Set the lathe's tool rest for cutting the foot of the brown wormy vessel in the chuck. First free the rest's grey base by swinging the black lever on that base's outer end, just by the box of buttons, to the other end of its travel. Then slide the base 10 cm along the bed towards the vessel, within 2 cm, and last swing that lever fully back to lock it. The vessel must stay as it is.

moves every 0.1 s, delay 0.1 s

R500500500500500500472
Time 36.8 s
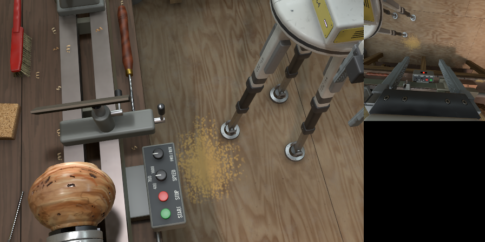C567 R576660327500600500514500401080e593554399

R493502501499504498500
R482506502497509496500
R468511503494516493500
R456516504493520490500
R449518505492523489500
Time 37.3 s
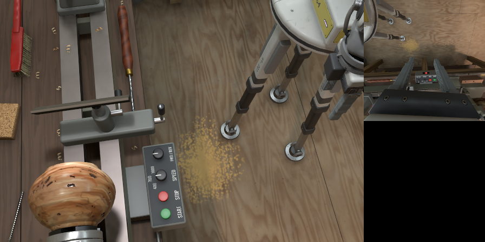C567 R568663328506600494499494400052e590554399

R446519505492524489500
R447518505491524489500
R446519505491524489500
R445520505491524489500
R446520505492523490500
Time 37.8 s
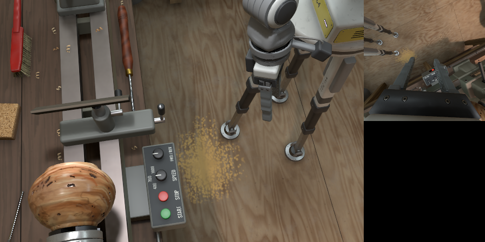C567 R542673330519595475458485410052e576558396

R446521505492524490500
R447522505491524490500
R448524506491524489500
R448526507491524489500
R449528507492524489500
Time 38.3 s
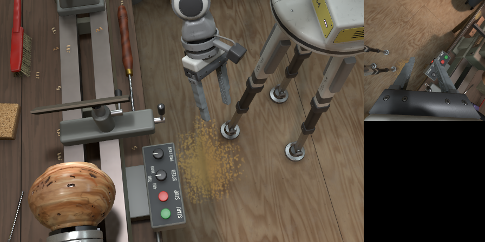C567 R516683333522586454424485437052e556568395

R451530508492523490500
R454533509491523490500
R459537511491524490500e461536511
R468540512492521491500
R478541512494517493500
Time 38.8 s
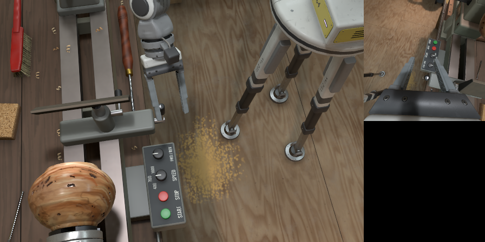C567 R493700338514574435404495474052e535584399

R487535510496511495500
R495527508
R499518505
R500512503
R500506501
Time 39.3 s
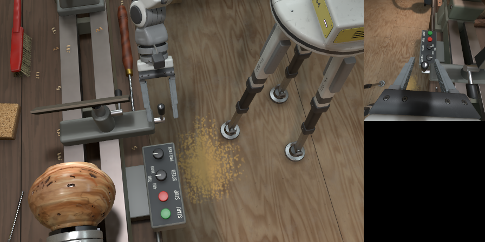C567 R488714342510571430401500486052e524596403

R500502500
R500500500
hold
hold
R500500500500500500460
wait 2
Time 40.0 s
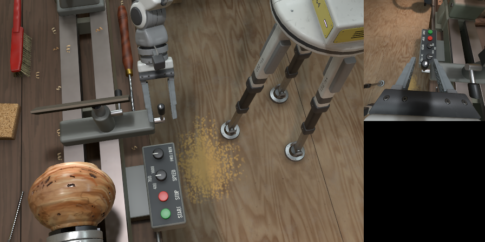C567 R488715342510571430401500486040e523597403

hold
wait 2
R501500499500500500493
R502500494500500500504
R503501488
R504505478
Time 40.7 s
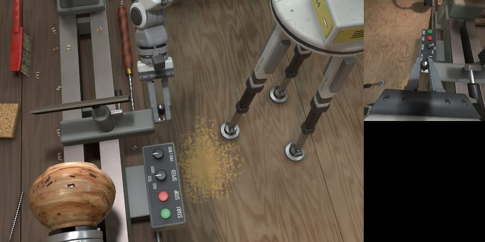C567 R488715342509571430401500487018e524597403

R505509469
R506516466
R505521470
R504524477
R503524483
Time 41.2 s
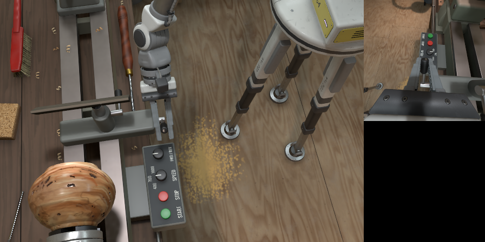C567 R490721330510571430401500486018e523602397

R502522489
R502518493
hold
hold
R501507497501500500492
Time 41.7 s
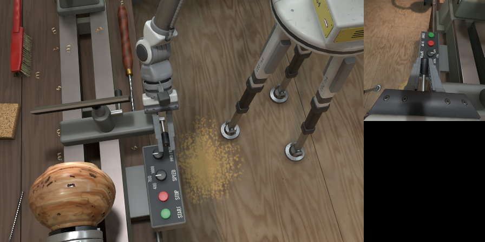C567 R490727326509570430401500486018e521609395

R502505490
R504503480
R505503469500500499500
R506502463
R506502461
R506502461
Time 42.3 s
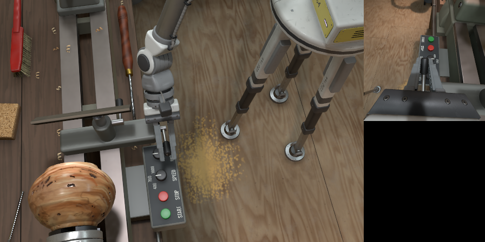C567 R491727318509571430401500486018e522610390

R506502461
R506502463
R505502469
R504501476
R502496490e505498493
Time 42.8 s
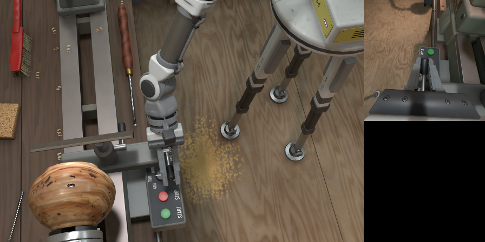C567 R493727303510571430401500486018e525613382

R500489502
R499480511
R498475518
R497477523
R497481526
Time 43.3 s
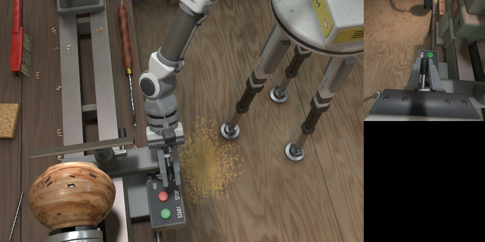C567 R493721304510570430401500486018e527609382

R496486527
R497490528
R497494525
R497497521
R499499513
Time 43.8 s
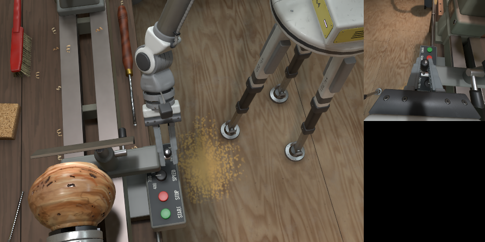C567 R492715315510570429401500486018e526602389

hold
R500499507
hold
hold
R500499506501500500538
R499497506
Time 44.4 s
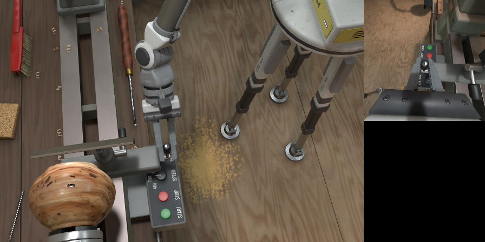C567 R492715317510570430401500486018e526601390

R499491508
R499487513
R498476523
R498466531
R499460535
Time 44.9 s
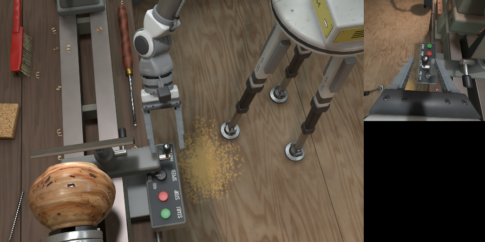C567 R491710323510571430401500486056e528596394

R501460534
R502466528
R502474521
R502485511
R501494504
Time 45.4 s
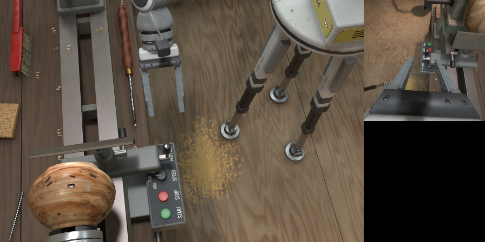C567 R491693337509571430401500486056e535581403

hold
R500500500
hold
hold
hold
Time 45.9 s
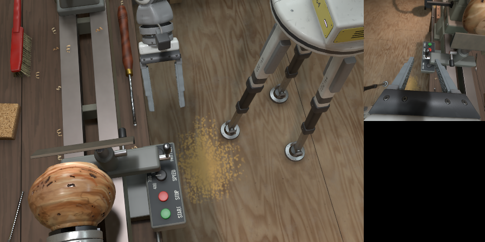C567 R492691339510571430401500486056e536580403

hold
hold
hold
hold
hold
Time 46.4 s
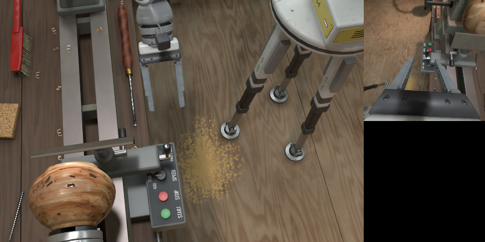C567 R492691339510571430401500486056e536580403

done
